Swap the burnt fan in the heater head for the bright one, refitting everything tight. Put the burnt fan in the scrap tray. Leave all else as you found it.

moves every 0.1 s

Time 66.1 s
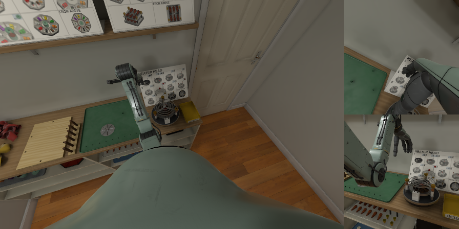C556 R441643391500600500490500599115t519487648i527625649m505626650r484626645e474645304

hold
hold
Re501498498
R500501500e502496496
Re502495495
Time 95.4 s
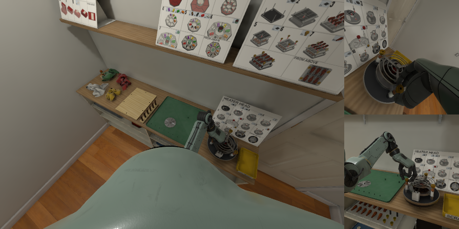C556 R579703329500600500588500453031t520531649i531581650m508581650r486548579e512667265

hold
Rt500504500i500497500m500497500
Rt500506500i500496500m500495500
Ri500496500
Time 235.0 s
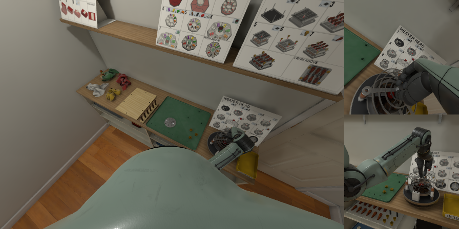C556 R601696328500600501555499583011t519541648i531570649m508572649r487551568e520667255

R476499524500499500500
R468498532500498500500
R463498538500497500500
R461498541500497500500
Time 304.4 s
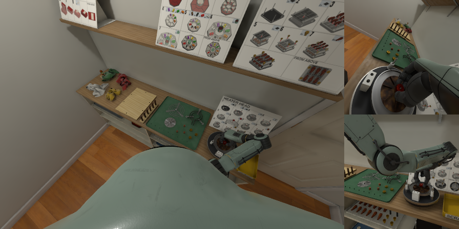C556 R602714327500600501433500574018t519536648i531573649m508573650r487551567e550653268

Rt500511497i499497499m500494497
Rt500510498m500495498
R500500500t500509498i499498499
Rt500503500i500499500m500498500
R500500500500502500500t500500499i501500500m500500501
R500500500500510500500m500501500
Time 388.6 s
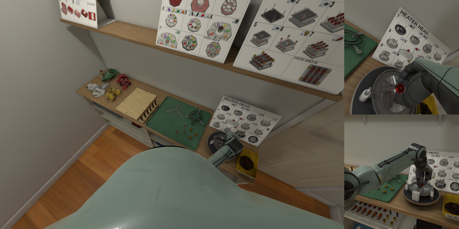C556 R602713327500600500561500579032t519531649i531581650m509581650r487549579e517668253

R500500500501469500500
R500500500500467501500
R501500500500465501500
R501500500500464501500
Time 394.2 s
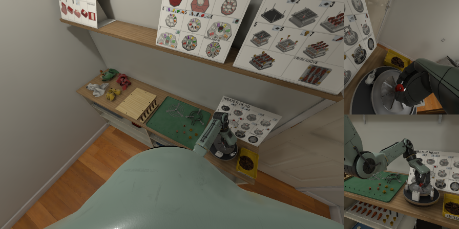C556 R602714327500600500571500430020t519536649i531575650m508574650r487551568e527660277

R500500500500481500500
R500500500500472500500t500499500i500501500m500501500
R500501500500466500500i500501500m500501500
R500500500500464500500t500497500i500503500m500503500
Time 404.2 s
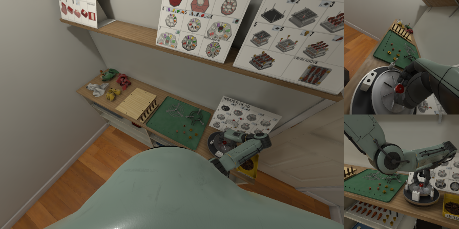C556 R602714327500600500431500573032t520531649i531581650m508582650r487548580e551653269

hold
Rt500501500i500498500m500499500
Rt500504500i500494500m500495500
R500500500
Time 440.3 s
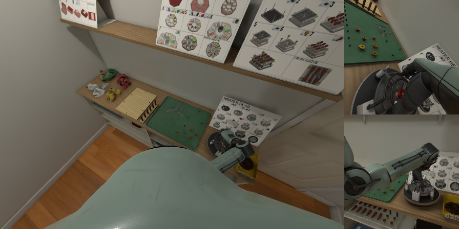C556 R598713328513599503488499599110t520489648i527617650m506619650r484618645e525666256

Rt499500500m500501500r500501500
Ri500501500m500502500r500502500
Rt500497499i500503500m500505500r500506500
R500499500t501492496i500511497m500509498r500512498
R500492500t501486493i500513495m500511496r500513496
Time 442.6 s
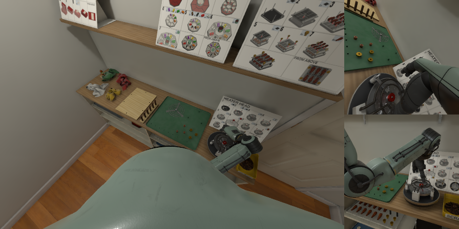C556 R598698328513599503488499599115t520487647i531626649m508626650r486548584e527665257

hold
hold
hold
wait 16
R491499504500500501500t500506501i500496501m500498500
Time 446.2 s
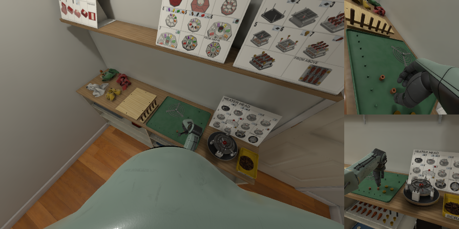C556 R530725357500600499488501599029t520532649i531580650m508580650r486548579e504669249

Rt500501500i500499500m500499500
R500500500t500501500
Ri500501500
hold
hold
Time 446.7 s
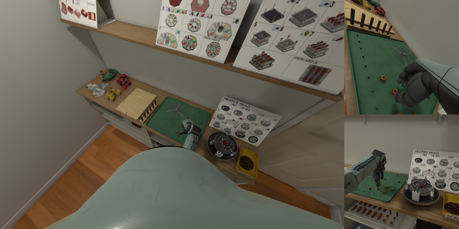C556 R529725358500600500488500599026t520534649i531578650m508579650r486548579e504669249

R500506501
R500513501
R500516501
R500516501
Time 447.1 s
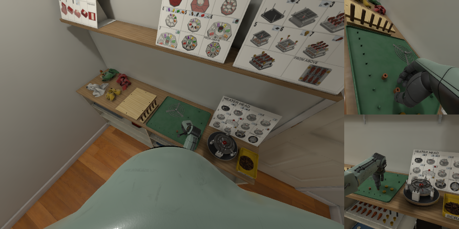C556 R529731358500600500488500599026t520534649i531578650m508579650r486548579e504669250

R500514500
R500510500
R500505500
hold
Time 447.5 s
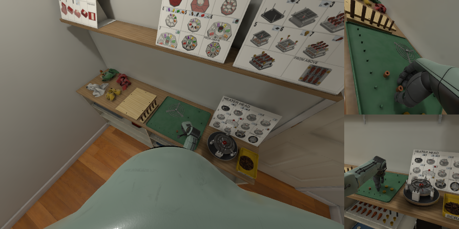C556 R529735358500600500488500599026t520534649i531578650m508579650r486548579e504669250

hold
Rt500502500i500498500m500498500
Rt500505500i500495500m500495500
Rt500505500m500495500
Rt500505500i500495500m500495500
Rt500505500i500495500m500495500
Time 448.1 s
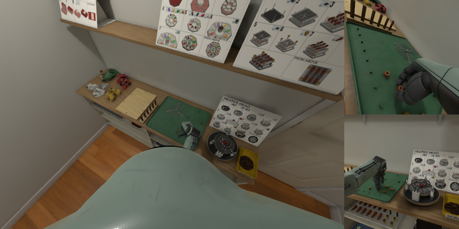C556 R529735358500600500488500599014t520540649i531573650m508573650r486548579e504669250

Rt499504500i500495500m500495500
Rt499505500i500495500m500494500
Rt499500500i500494500m500494500
Rt501504499i499498499m500498499
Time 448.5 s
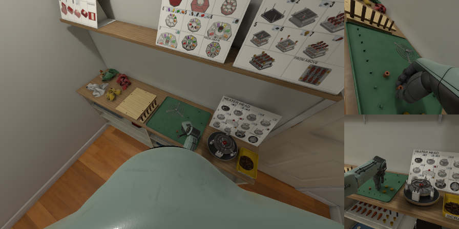C556 R529734358500600500488500599008t519541649i531567651m508568651r486548579e504669250

Rt501510496i499497498m500497497r500501497
Rt502516495i499497498m500496497r501500496
Rt502514495i499495498
Rt501512496i499494498m499494497r500500497
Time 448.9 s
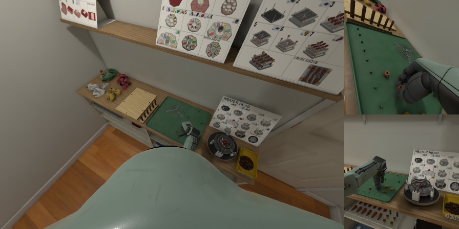C556 R529735358500600500488500599006t520544648i531569650m508569650r487548576e504669250

Ri498493498r500500497
Rt501511497r500500497
Rr500501497
Rr500501497
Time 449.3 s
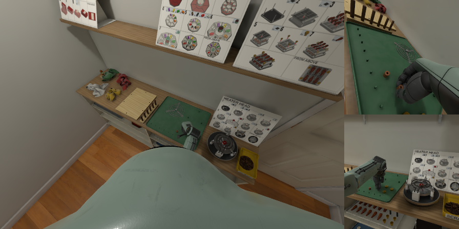C556 R529735358500600500488500599006t519544648i531569650m508568649r487549572e504669250

R500499500
R500491500r500501497
R501482499
R506472496500503500500
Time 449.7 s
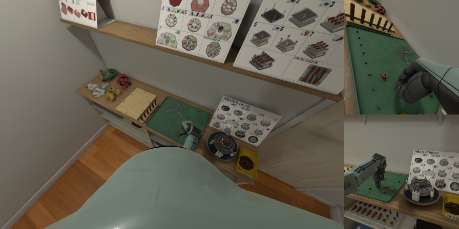C556 R530729358500600500489500599006t520544648i531569650m508568649r487550568e504669249

R513464491500506500500r500502499
R525463483500511500500
R536467477499515500500
R540469475499517500500
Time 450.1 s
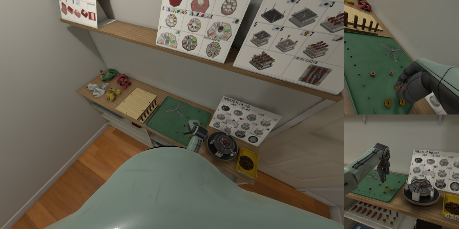C556 R542713350500600501507499600006t520544648i531569650m508568649r487552568e503670246

R542469474499517500500
R541469474499517500500
R541469474499518500500
R544473473499519500500
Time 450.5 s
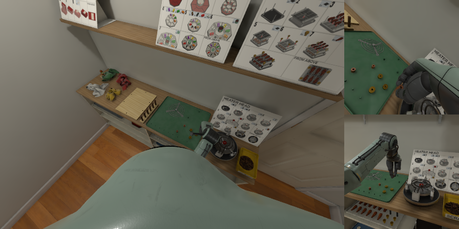C556 R560700339499600501533499594006t520544648i531568650m508568649r487552568e503670245

R546479471499519499500
R548488470499520499500
R549496469499521500500
R549501469499521500500
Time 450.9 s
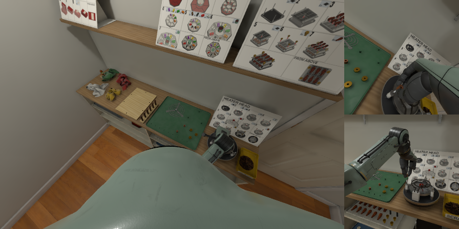C556 R580696326499600501560500580006t520544648i531568650m508568649r487552568e505669246

R549503469499521499500
R549503469499521499500
R549503469499521499500
R545503472499519499500
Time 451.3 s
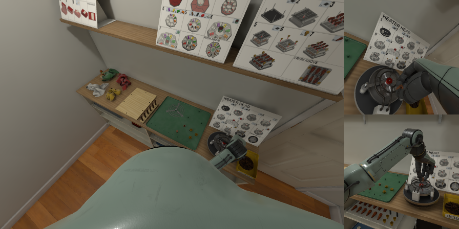C556 R601697313499600501581500558006t520544648i531569650m508568649r487552568e510669249

R538503475499516499500
R528501482499512499500
R518501489499508499500
R510501494499504499500
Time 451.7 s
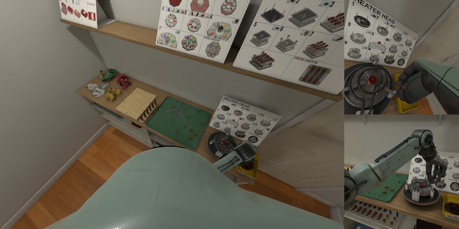C556 R612697306500600501589500545006t520544648i531569650m508568649r487552568e515668250

R503501498i499493497m500495498
hold
hold
hold
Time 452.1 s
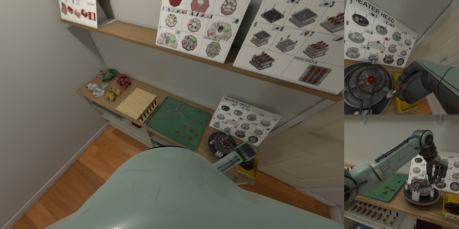C556 R613698306500600500589500545006t519544648i531568650m508568649r487552568e516668250

R500504500
R500509500
R499509500
R500506500
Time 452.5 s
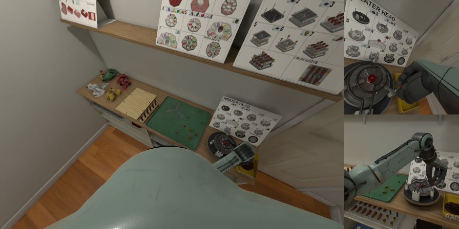C556 R612701306500600500589500545006t519544648i531568650m508568649r487552568e515668250

R500505500
R500505500
hold
hold
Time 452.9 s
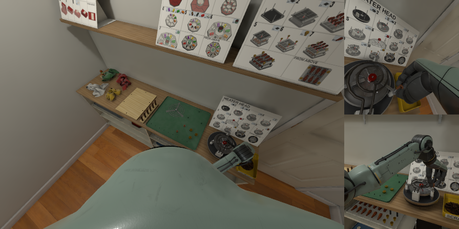C556 R612702306500600500589500545006t519544648i531568650m508568649r487552568e514669250

hold
hold
R500505500
R500510500
R500512500
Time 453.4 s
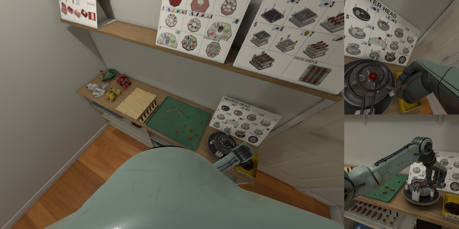C556 R612705306500600500589500545006t519544648i531568650m508568649r487552568e514669250

R500511500
R499509500
R499508500
hold
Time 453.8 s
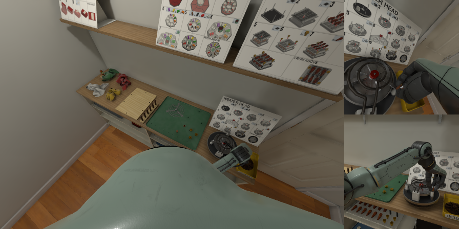C556 R612709306500600500589500545006t519544648i531568650m508568649r487552568e513669249

hold
R500500500
hold
Rt500509497i499495498m500497499
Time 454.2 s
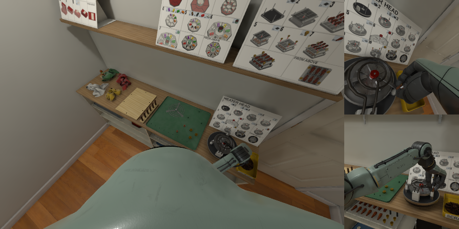C556 R612709306500600500589500545006t519544648i531568650m508568649r487552568e513669249

Rt500503499i500498499m500499499
Rt500499500i500501500m500501500
hold
Rt500499500i500501500m500501500
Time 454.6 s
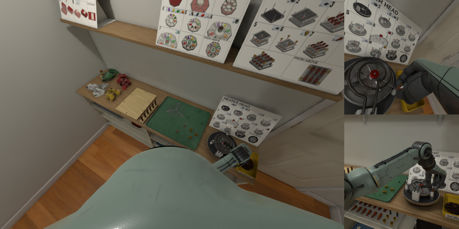C556 R612709306500600500589500545009t519542648i531570650m508570650r487552568e513669249

Ri500501500m500501500
R500499500t500497500i500503500m500503500
R500491500t501493500i500508500m500507500r500498503
R500482500t500492500i499508500m500508500r500499506
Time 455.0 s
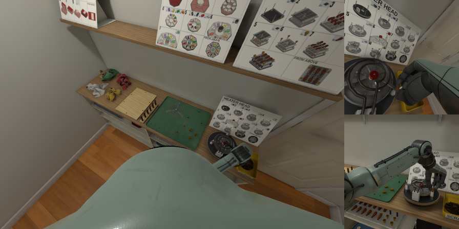C556 R612706306500600500589500545019t519537648i531575650m508575650r487551569e513669249

R498471502r500499506
R493465506500499500500r500499507
R479474517500495500500r500498505
R465487529500491500500r500498505
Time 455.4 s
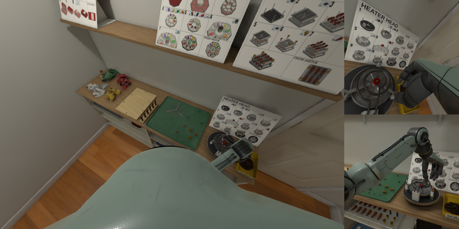C556 R606695311501600500587499549027t519533648i530579650m508579650r487549577e514669250

R458496536500489501500
R456499537500489501500
R456501537500489501500
R456501537500488501500
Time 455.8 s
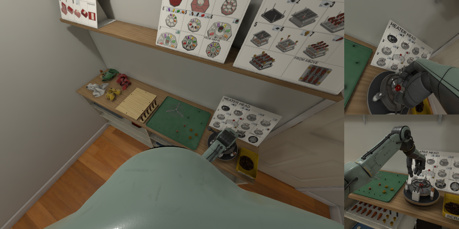C556 R587694327501600500578500563027t519533648i530579650m508579650r487548580e509669250

R456502537500488501500
R456504537501489501500
R457509537501489501500
R458515536501489501500
